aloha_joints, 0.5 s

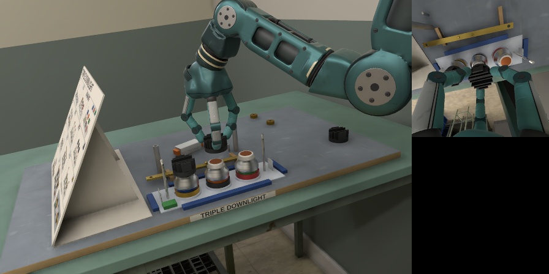R joints -41 8 112 9 -81 168, 371 269 949, 1 -1 -100, -58 -81 0, 43, tips 0 -29 152, 26 15 152, -27 15 152. Torso joints 780. Base. Camera -315 391 1219, 92 -14 -36, -19 -97 -11
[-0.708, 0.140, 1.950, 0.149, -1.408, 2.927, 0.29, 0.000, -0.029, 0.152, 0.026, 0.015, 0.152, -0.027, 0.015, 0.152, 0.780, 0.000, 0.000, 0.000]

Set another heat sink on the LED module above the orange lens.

[-0.719, 0.129, 1.918, 0.147, -1.361, 2.932, 0.19, 0.000, -0.018, 0.148, 0.013, 0.007, 0.147, -0.015, 0.008, 0.147, 0.780, 0.000, 0.000, 0.000]
